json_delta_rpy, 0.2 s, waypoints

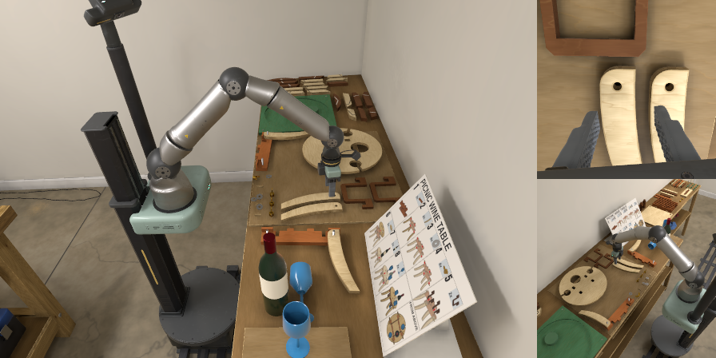R 622 35 73, 0 0 -100, 11 -99 0, 52. Base. Camera 501 -976 929, -8 78 -62, 100 4 -8

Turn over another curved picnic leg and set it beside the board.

{"arm": {"position": {"x": 0.6, "y": 9.2, "z": -0.3}, "rotation": {"roll": 0.0, "pitch": 0.0, "yaw": -3.7}}, "base": {"forward": 0.0, "left": 0.1, "turn_left": 0.0}}
